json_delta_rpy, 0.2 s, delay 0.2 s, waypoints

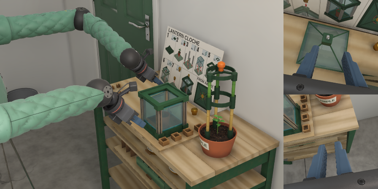R 601 -516 235, 66 14 -74, 21 -98 0, 16. L 839 -56 129, 65 15 -74, 21 -98 0, 43. Base. Camera 253 -1645 970, 27 84 -47, 95 -32 -4

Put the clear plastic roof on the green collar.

{"right": {"position": {"x": -0.5, "y": -0.3, "z": 0.2}, "rotation": {"roll": -0.1, "pitch": 0.0, "yaw": 0.0}}, "left": {"position": {"x": 13.1, "y": 11.4, "z": -22.6}, "rotation": {"roll": 0.1, "pitch": -0.1, "yaw": 0.0}}}
